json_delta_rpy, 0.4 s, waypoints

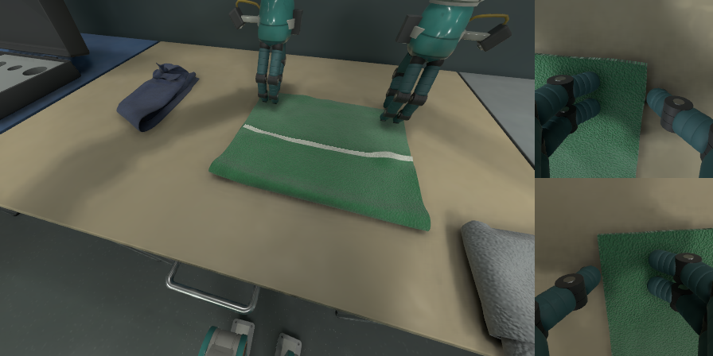R 548 -134 172, -7 0 -100, -100 5 7, 36, tips 0 -27 146, 12 27 146, -12 26 146. L 558 106 169, -7 1 -100, 100 -3 -7, 36, tips 0 27 145, 12 -26 147, -12 -26 146. Base. Head 15 54. Camera 179 19 373, 57 15 -81, 26 -97 0

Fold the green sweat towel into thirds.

{"right": {"position": {"x": -5.4, "y": -0.3, "z": -2.9}, "rotation": {"roll": 0.0, "pitch": -0.1, "yaw": 0.0}, "grip": 0.17, "thumb": {"thumb_x": 0.0, "thumb_y": 8.7, "thumb_z": 0.0}, "index": {"index_x": 0.0, "index_y": -6.8, "index_z": 0.0}, "middle": {"middle_x": 0.0, "middle_y": -6.8, "middle_z": 0.0}}, "left": {"position": {"x": -7.0, "y": 0.6, "z": -6.2}, "rotation": {"roll": 0.0, "pitch": 0.2, "yaw": 0.0}, "grip": 0.18, "thumb": {"thumb_x": 0.0, "thumb_y": -5.9, "thumb_z": 0.1}, "index": {"index_x": 0.0, "index_y": 8.2, "index_z": -0.1}, "middle": {"middle_x": 0.0, "middle_y": 8.1, "middle_z": 0.0}}, "head": {"pan": 0.0, "tilt": -0.1}}
